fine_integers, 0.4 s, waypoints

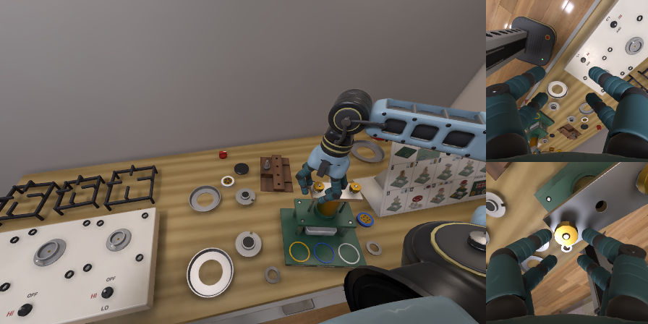R 319 -358 231, -3 8 -100, -91 -41 0, 34, tips 18 -25 131, 19 25 131, -19 21 130, -19 -21 130. L 303 240 424, 0 0 -100, 94 33 0, 49, tips 19 33 131, 19 -33 131, -19 -33 131, -19 33 131. Base. Head -29 46. Camera 123 -39 669, 61 -33 -72, -48 -88 0
31892,-35783,23087,-26012,16756,1084,3378,1848,-2499,13084,1857,2499,13090,-1857,2112,13040,-1857,-2084,13011,30303,23989,42355,-18177,-25612,-4,4928,1850,3256,13142,1857,-3292,13114,-1857,-3278,13111,-1857,3281,13100,0,0,0,-4990,8001

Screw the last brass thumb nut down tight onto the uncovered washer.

31561,-36674,23825,-29240,10627,1240,3206,1876,-2415,13036,1857,2427,13046,-1857,2398,13057,-1857,-2349,13045,30298,24001,42358,-18178,-25614,7,4981,1850,3273,13144,1857,-3257,13111,-1857,-3297,13111,-1857,3274,13128,7,24,2,-4966,8001
